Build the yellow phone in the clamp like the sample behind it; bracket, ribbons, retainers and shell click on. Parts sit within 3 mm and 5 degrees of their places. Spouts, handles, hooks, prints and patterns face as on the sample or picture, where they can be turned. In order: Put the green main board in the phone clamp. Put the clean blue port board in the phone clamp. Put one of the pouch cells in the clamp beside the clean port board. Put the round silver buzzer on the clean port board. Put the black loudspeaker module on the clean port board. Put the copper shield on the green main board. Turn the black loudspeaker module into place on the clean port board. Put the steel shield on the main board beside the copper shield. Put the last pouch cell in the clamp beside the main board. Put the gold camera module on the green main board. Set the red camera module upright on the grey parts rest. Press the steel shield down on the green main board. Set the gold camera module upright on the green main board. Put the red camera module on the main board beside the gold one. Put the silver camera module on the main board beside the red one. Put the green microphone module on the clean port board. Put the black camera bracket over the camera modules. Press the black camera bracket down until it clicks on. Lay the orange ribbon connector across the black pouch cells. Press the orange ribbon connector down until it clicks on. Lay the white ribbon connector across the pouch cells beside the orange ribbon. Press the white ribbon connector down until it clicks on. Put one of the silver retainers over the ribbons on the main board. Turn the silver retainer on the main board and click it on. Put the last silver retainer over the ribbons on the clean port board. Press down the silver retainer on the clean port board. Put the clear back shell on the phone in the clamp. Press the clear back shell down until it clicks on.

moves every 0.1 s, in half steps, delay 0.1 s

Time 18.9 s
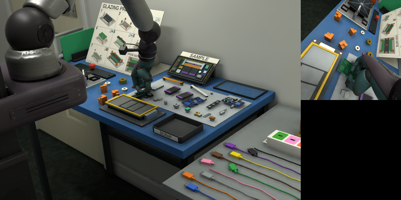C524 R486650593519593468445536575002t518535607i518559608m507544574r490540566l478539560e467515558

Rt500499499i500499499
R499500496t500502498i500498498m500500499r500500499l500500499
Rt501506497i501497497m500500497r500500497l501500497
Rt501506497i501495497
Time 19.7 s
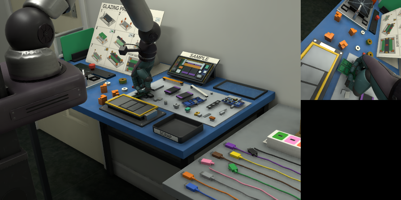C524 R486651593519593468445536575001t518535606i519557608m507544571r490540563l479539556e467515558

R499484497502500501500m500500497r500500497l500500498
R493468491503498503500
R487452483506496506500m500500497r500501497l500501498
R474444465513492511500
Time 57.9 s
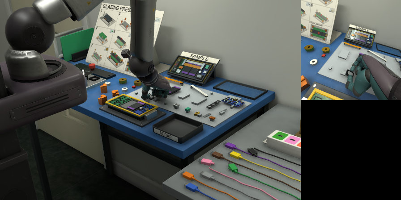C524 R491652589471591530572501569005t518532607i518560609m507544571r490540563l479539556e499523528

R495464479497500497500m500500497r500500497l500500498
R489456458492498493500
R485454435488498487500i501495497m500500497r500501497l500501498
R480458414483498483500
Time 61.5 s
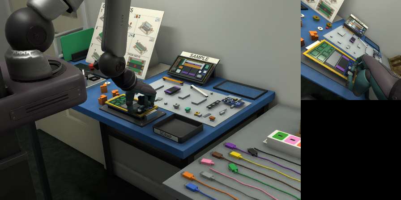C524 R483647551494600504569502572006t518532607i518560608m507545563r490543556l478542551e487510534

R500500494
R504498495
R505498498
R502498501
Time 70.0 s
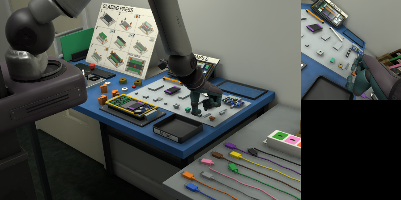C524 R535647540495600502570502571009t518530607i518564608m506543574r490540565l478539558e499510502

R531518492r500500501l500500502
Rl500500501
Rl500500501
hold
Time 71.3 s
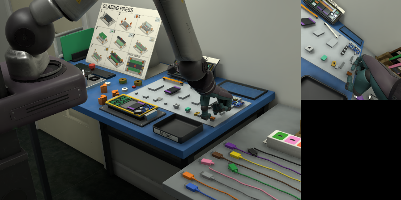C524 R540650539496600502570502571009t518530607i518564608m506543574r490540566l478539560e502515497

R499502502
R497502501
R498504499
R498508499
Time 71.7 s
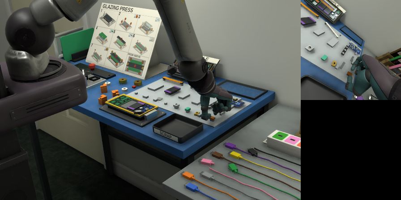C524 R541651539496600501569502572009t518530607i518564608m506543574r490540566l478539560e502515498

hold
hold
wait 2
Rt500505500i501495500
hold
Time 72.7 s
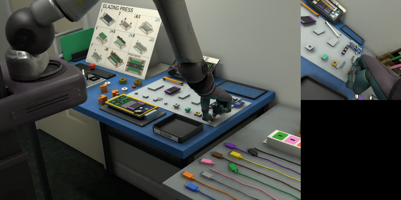C524 R541652539496600501569502572001t518535607i518559608m506543574r490540566l478539560e503516499

Rt500496500i501495500
Rt500501499i500498499
Rt500505498i500497498m500500498r500500498l501500498
Rt501507497i501496497m500500497r500500497
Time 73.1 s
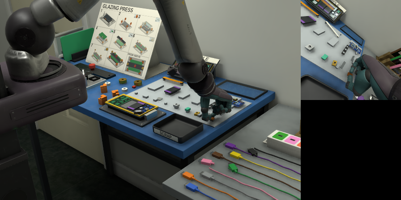C524 R541652539496600501569502572001t517532607i519554608m506543574r490540566l478539560e503516499

Rl501500497
Rm500500497r500500497l501500497
Rm500500497r500500497
Rm500500497r500500497l500500498
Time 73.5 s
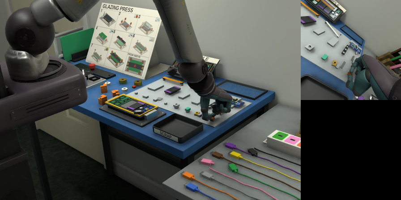C524 R541652539496600501569502572000t518534607i519555608m506543570r490540563l479539556e503516499

R496496501m500500497r500500497l500500498
R493488502
R483480507m501500497r500501497l500501498
R466474513
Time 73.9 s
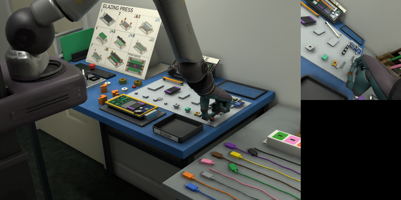C524 R540651539496600501569502572000t518534607i519555608m506543567r490540559l479539554e502516499

R442472526
R417472536500498500500m500501498r499501499l500501499
R399474547
R386480551
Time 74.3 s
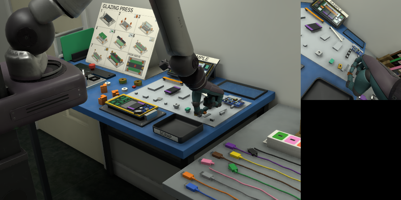C524 R533647543496600501569502572000t518534607i519555608m507544564r490541557l479540552e498511505

R379484553m500501499r500501499l500501499
R377488554
R375490553
R375494553
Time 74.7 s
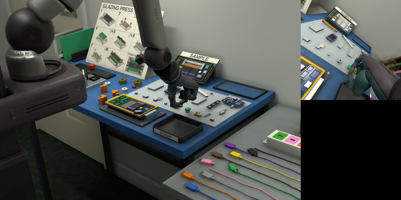C524 R514644551496600501569502572001t518534607i519555608m507545563r490542556l478542551e490505521

R375496553
R375498553
R375500553
R375504553
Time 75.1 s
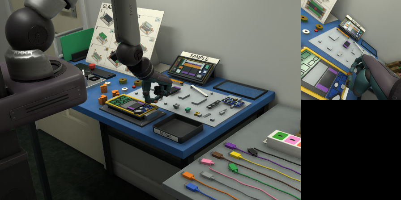C524 R494644560496600501569502572001t518534607i519555608m507545563r490542556l478542551e480504536

R383506550
R397508544
R418510534
R441512524
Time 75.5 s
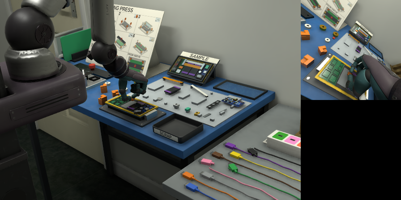C524 R475644569496600501569502572001t518534607i519555608m507545563r490542556l478542551e467505549

R461512514
hold
hold
hold
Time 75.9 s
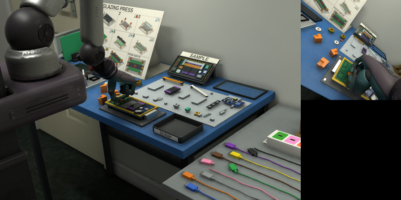C524 R467646572496600501569502572001t518534607i519555608m507545563r490542556l478542551e462507555

hold
hold
hold
R501500496
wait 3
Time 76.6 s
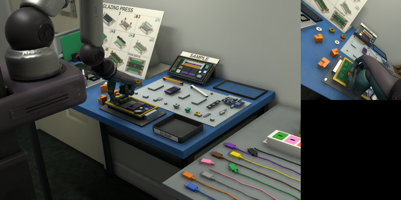C524 R467647572496600501569502572001t518534607i519555608m507545563r490542556l478542551e462508555

hold
R501500498500498500500
R503500499
R504502499500496500500
R503502499
R501504498
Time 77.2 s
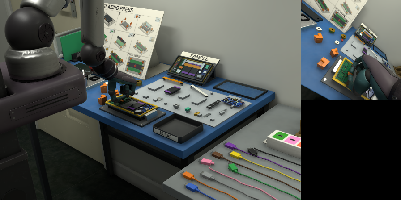C524 R468647573496600501568502573001t518534607i519555608m507545563r490542556l478542551e463508555

R501504498
R501504498
R501504498
R499504497
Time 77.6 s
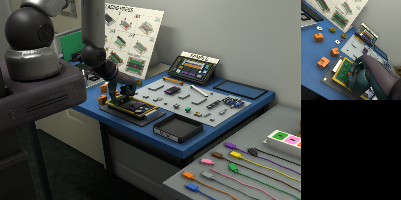C524 R468648573496600501568502574001t518534607i519555608m507545563r490542556l478542551e463509556

R498504499
R499500497
hold
hold
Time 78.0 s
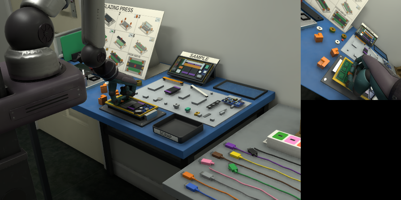C524 R468648573496600501568502574001t518534607i519555608m507545563r490542556l478542551e463509556

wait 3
R498502495
R498502493
R499502491
R501502490
R503502492
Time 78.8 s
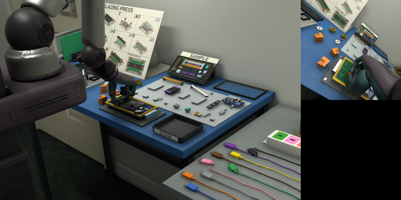C524 R468648572496600501568502574001t518534606i519555608m507545563r490542556l478542551e463509556

R504502495
R501502496
hold
R499500497
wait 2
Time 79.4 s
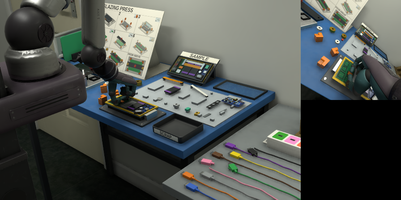C524 R468648572496600501568502574001t519534606i519555608m507545563r490542556l478542551e464509556

hold
Rt499503499i500497499
Rt501500500i500499500
Rt500498500i500502500
Rt500495501i500505500
Rt499489500i499514500m500499503r500499502l500499501
Rt499491501i498517500m500499506r500497503l500500503
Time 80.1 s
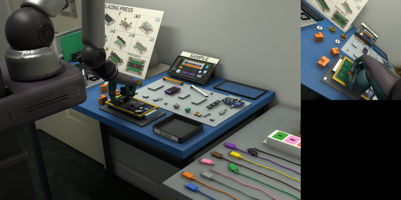C524 R468648572496600500568502574004t519532607i519557607m507545563r490542556l478542551e463509556

R501500498t499493500i498515499r500499506l500499504
Rt499499499i497510499m499500506r500499504l501497504
R501498498m499500506r500500503l501498505
R501492496500496500500r500500502
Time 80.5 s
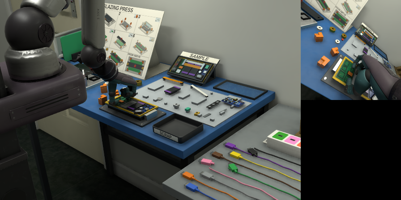C524 R468648572496600501568502574021t517523607i517574606m507544569r490540561l478540555e464509556

R503486492500488500500i499499501r500500502
R504484489502480501500i500495501m500500501r500500502l500500502
R507484487502472501500i501494501r500500502
R509486486501464503500r500500502
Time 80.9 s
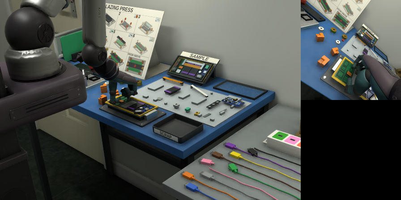C524 R468646572496600500564502577021t517524606i516575607m506544574r490540564l479539559e465507554

R510488484501458503500
R511488481501452503500i500499500
R512490479501450503500
R512492479503450503500
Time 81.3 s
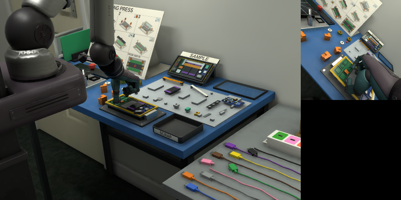C524 R469645570495600500546502589018t517524606i517570608m506544574r490540566l478539560e471505547

R511492481503450503500
R511494481503450503500
R511494481501450503500
R512496479501450503500
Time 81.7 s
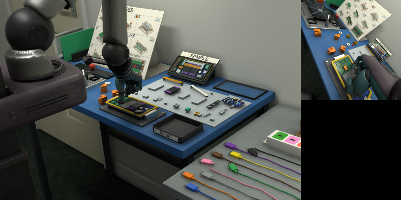C524 R471643567494600500519502598018t517524606i517570608m506544574r490540566l478539560e480504536

R511496481501450503500
R511496481501450503500
R511496481501452503500
R511496481502450501500
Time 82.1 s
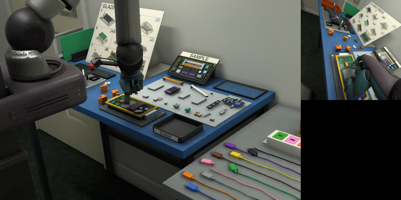C524 R473643564492600498491501600018t517524606i517570608m506544574r490540566l478539560e487504525

R511498481502450501500
R509500480501450503500
R509500480501450503500
R508500477501450503500
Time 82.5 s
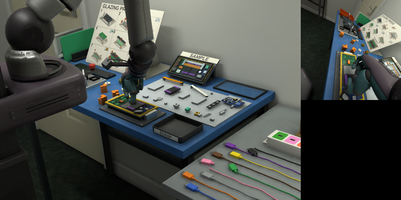C524 R475642561493600497465500594018t517524606i517570608m506544574r490540566l478539560e489505522

R507498479501450503500
R507498479501450503500
R509500480499450502500
R509500480499450502500
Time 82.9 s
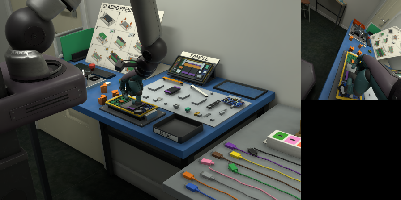C524 R477642558492600496440498580018t517524606i517570608m506544574r490540566l478539560e488506526

R511500481499450502500
R511500481501450503500
R509502480501450503500
R509502480501450503500
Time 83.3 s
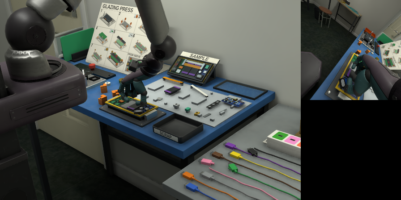C524 R478642555493600494420498560018t517524606i517570608m506544574r490540566l478539560e486508532

R509502480501450503500e498516525
R510502482501450503500
R509504480499452502500e489518536
R509506480499452502500e481520548
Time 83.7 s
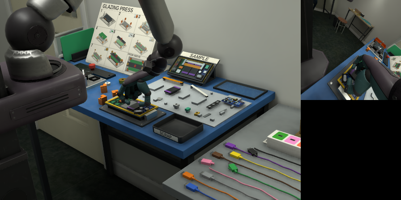C524 R480643552493599493407496536018t517524606i517570608m506544574r490540566l478539560e486510535

R509506482499454502500e471520558
R508506484501458503500e470522555
R505508487501466503500e474522550
R504510489502476501500e480518539
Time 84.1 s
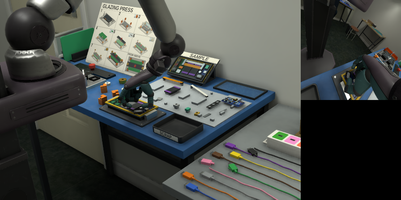C524 R482644549494599491401495511018t517524606i517570608m506544574r490540566l478539560e482513543

R503508492500484500500e486514527
Re492510516
hold
hold
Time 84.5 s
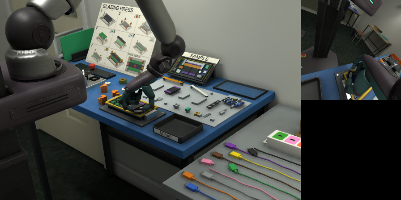C524 R482645548494599491400494499018t517524606i517570608m506544574r490540566l478539560e480515549

hold
R500506500499498502500
R500512500e498518516
hold
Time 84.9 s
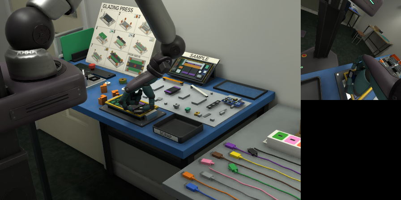C524 R482646548494599491400494498018t517524606i517570608m506544574r490540566l478539560e480516549

R498508499
hold
hold
hold
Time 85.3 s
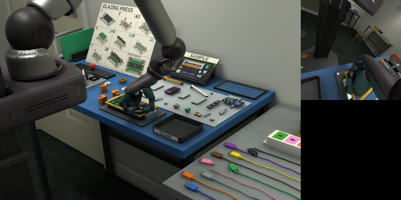C524 R482647548493599490400493498018t517524606i517570608m506544574r490540566l478539560e479518551

Rt500504500i500495500
hold
Ri501495500
hold
Rt500500499i500498499l501500499
Rt500502499i500496498m500500497r500500497l501500497
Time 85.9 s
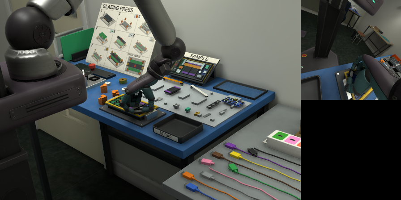C524 R482647548493599490400493498013t517527606i518566608m506544574r490540566l478539560e479518551

hold
Rt501504499i501495498m500500497r500500497
Rt501504499m500500497r500500497l501500497
R499496497500502500500m500500497
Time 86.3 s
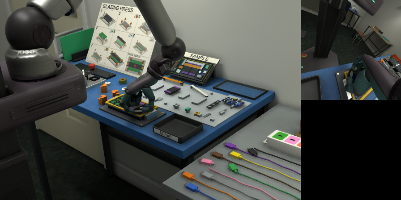C524 R482647548493599490400493498013t517527606i517565607m506544571r490540563l479539557e479518551

R501492498500506500500m500500497r500500497
R501492498500514500500m500500497r500500497l500500498
R500492500503522499500
R500494500503532499500m501500497r500501498l500501498
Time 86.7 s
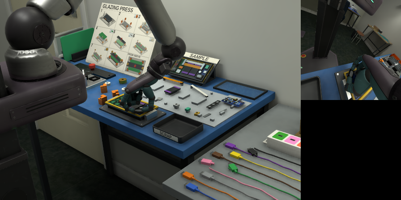C524 R482647549493599490400493500013t518527607i518565607m506544567r490540560l479539554e479517550

R499494502503538497500
R499494502503544497500
R499496502503548497500m500501498r499501499l500501499
R501496503503552497500
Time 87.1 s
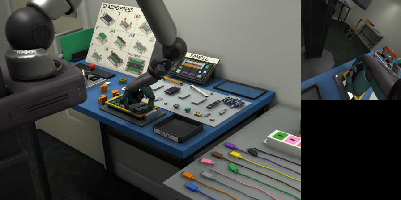C524 R482646549493600493402494520013t518527607i518565607m507544564r490540558l479540552e481515547

R501498503503552497500
R499498502503552497500t499504498r500501499l500501499
R499498502503550497500
R500500500503546497500
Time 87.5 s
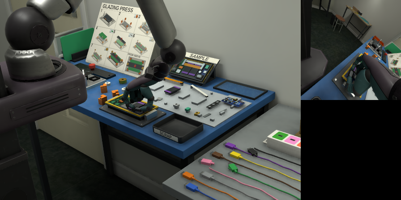C524 R482646550493600497412495547013t518527607i518565607m507545563r490541557l478541552e484513542

R500500500503538497500i501495499r500502499
R500502500503530499500
R500502500503522499500
R498502499
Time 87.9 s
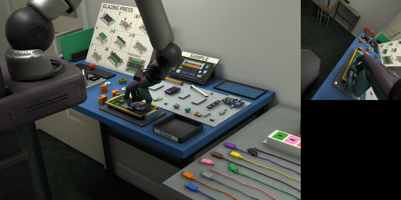C524 R482646551494600499425496566013t517528607i518566608m507545563r490543556l478542551e485511538

hold
hold
hold
hold
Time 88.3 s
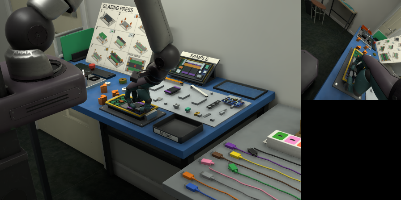C524 R482646551494600500428496570013t517528606i518566608m507545563r490543556l478542551e486511537

R501502498500502500500
R503504499500504500500
R503506499
hold
R498504499500502500500
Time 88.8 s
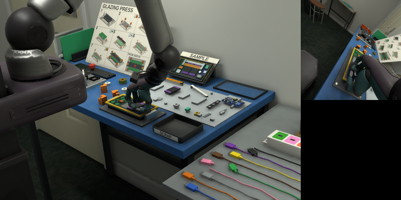C524 R483647551494600500430496571013t517528606i518566608m507545563r490543556l478542551e487511536

R498504499
R498506499
hold
R499500497
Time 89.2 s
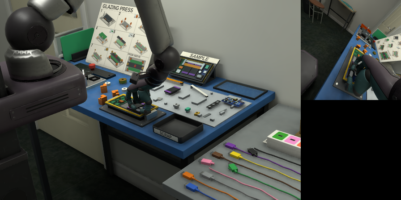C524 R483647551494600500430496571013t517528607i518566608m507545563r490543556l478542551e487512537

hold
hold
hold
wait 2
R498502499
